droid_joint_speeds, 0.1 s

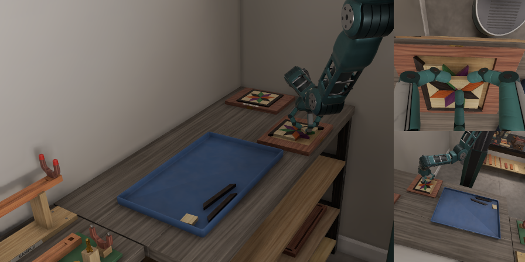R joints 47 27 68 -38 -81 -107, 359 -390 41, 1 0 -100, 46 89 0, 36, tips 0 -26 136, 22 13 136, -23 13 136. Torso joints 789. Base. Camera -191 1090 791, 53 -73 -43, -82 -57 -5

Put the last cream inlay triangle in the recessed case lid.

[0.08, -0.04, -0.03, -0.03, 0.05, 0.06, 0.78, 0.000, 0.000, 0.000, 0.000, 0.000, 0.000, 0.000, 0.000, 0.000, 0.000, 0.000, 0.000, 0.00]
